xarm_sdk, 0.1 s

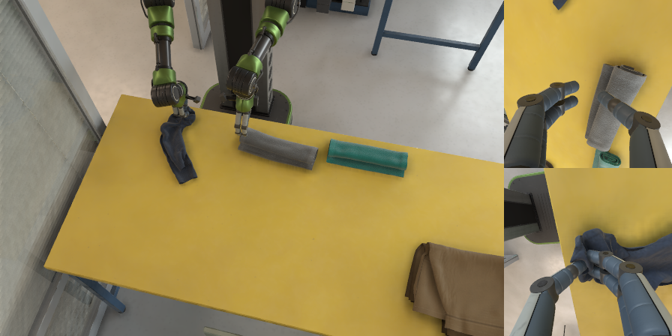R 377 -97 844, -10 0 -100, 100 0 -10, 0, tips 0 -8 146, 12 5 147, -12 6 147. L 466 161 942, 37 0 -93, -93 0 -37, 26, tips 0 22 146, 12 -20 147, -12 -21 147. Base. Camera 1323 444 2328, -45 -14 -88, -24 97 -3
right.set_servo_cartesian([376.5, -97.1, 844.0, -174.4, -0.2, 90.2])
right.set_gripper_position(0)
right.move_thumb(0.0, -8.3, 146.3)
right.move_index(11.5, 5.2, 146.6)
right.move_middle(-11.5, 5.7, 147.2)
left.set_servo_cartesian([466.2, 161.1, 942.0, -158.1, 0.1, -90.1])
left.set_gripper_position(172)
left.move_thumb(0.0, 22.1, 145.6)
left.move_index(11.5, -20.4, 146.8)
left.move_middle(-11.5, -20.8, 147.0)
base.move(0.0, 0.0, 0.0)

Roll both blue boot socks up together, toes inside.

right.set_servo_cartesian([381.6, -96.6, 839.5, -172.0, -0.2, 90.2])
right.set_gripper_position(3)
right.move_thumb(0.0, 10.5, 136.8)
right.move_index(11.5, -7.8, 140.7)
right.move_middle(-11.5, -9.1, 140.2)
left.set_servo_cartesian([466.2, 161.1, 941.9, -158.1, 0.2, -90.1])
left.move_thumb(0.0, 22.2, 145.9)
left.move_index(11.5, -20.7, 146.9)
left.move_middle(-11.5, -20.5, 147.0)
base.move(-0.1, 0.0, 0.0)
